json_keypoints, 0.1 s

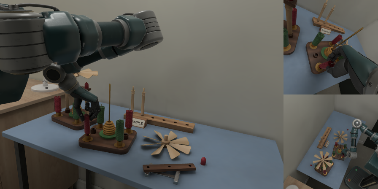R 362 48 923, 0 1 -100, 94 -35 0, 14, tips 14 31 123, 24 60 124, 6 62 124, -10 43 56, -22 42 51. Base. Camera -104 -580 1248, 76 59 -28, 62 -78 6
{"arm": {"points": [361.7, 47.7, 1042.7, 345.5, 54.4, 922.8, 377.7, 42.5, 922.6], "thumb": [13.6, 31.5, 123.5], "index": [23.9, 59.8, 124.5], "middle": [5.9, 61.8, 124.1], "ring": [-10.1, 43.3, 55.7], "little": [-21.9, 41.9, 50.7]}, "base": [0.0, 0.0, 0.000]}

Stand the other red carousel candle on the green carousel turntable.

{"arm": {"points": [361.8, 47.8, 1036.5, 352.0, 52.1, 916.5, 371.1, 45.0, 916.4], "thumb": [17.6, 56.6, 113.5], "index": [21.2, 44.8, 118.1], "middle": [5.4, 51.5, 119.4], "ring": [-10.3, 43.6, 55.6], "little": [-21.5, 41.9, 50.7]}, "base": [0.1, 0.0, 0.000]}
